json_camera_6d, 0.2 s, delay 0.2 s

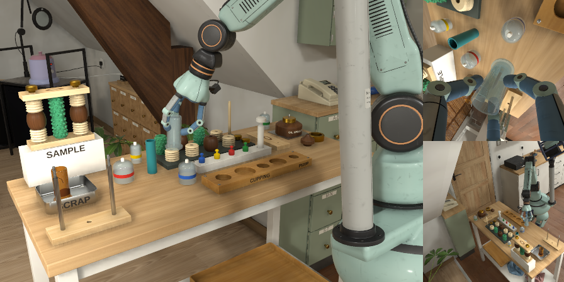R -93 -39 1055, -42 83 37, 28 51 -81, 34, tips 0 -25 146, 21 12 146, -22 13 146. Base. Camera 482, -1 -95 -33
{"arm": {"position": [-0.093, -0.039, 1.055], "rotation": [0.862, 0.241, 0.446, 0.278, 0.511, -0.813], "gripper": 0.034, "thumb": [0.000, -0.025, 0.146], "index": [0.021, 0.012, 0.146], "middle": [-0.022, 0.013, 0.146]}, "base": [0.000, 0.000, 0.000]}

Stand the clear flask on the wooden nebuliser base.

{"arm": {"position": [-0.032, -0.098, 1.113], "rotation": [0.922, 0.293, 0.253, 0.069, 0.520, -0.851], "gripper": 0.019, "thumb": [0.000, -0.017, 0.142], "index": [0.010, 0.006, 0.141], "middle": [-0.011, 0.006, 0.141]}, "base": [0.000, 0.000, 0.000]}
